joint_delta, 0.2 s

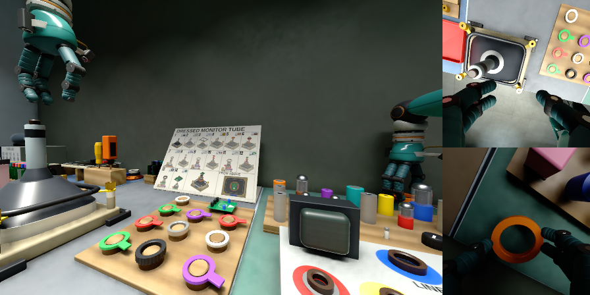R joints 86 85 -63 53 98 -84 -109, 544 -597 49, 1 1 -100, -14 99 1, 64, tips 0 -41 145, 12 41 147, -12 41 147. L joints 135 79 -80 89 -69 106 -65, 524 287 293, 0 1 -100, -29 -96 -1, 54, tips 0 36 145, 12 -35 147, -12 -35 147. Torso joints 366. Base. Head -7 2. Camera 183 -11 197, 99 -12 -4, -12 -99 0

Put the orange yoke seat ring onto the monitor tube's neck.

R534533524563493459492485t500509499i500493500m500493500 L500501500501500500500499t500500500i500500500m500500500 B500500500 E500500
